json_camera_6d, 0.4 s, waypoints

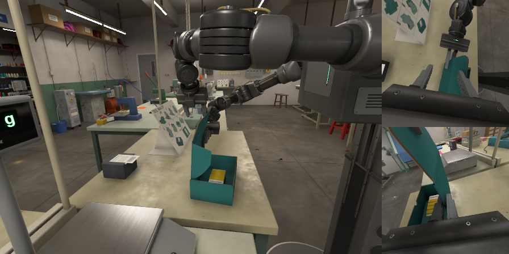R 60 59 827, -24 59 -77, -96 -5 27, 8. L 22 -54 760, 18 65 74, 96 4 -26, 60. Base. Camera 454, -3 -96 -28
{"right": {"position": [0.060, 0.059, 0.827], "rotation": [-0.121, -0.804, -0.582, -0.963, -0.048, 0.266], "gripper": 0.008}, "left": {"position": [0.022, -0.054, 0.760], "rotation": [0.200, -0.759, 0.620, 0.964, 0.039, -0.264], "gripper": 0.060}, "base": [0.000, 0.000, 0.000]}

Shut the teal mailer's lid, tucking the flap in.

{"right": {"position": [0.058, 0.058, 0.829], "rotation": [-0.127, -0.806, -0.578, -0.961, -0.045, 0.274], "gripper": 0.006}, "left": {"position": [0.050, -0.010, 0.765], "rotation": [0.133, -0.754, 0.644, 0.947, -0.095, -0.307], "gripper": 0.060}, "base": [0.000, 0.000, 0.000]}
